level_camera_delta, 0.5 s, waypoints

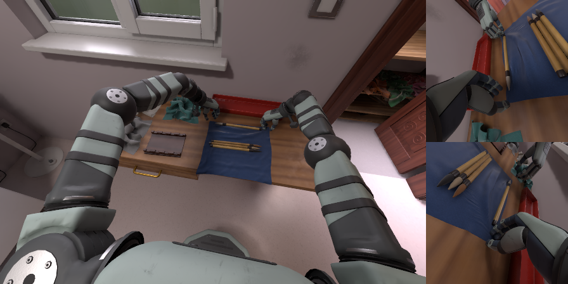R 260 595 490, 12 99 -6, -90 14 42, 10, tips 13 28 105, 18 50 105, 4 50 105, -11 51 102. L -10 563 530, -6 100 -1, -92 -6 -39, 24, tips 12 -21 105, 18 -58 105, 3 -57 105, -10 -58 102. Base. Head 10 55. Camera 1409, 0 82 57, 100 0 0

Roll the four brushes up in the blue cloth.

R501503499500500500502t500500500i499504501m500500500r500500500 L538497493502466497501t500500500i500499500m500500500r500500500 B500500500
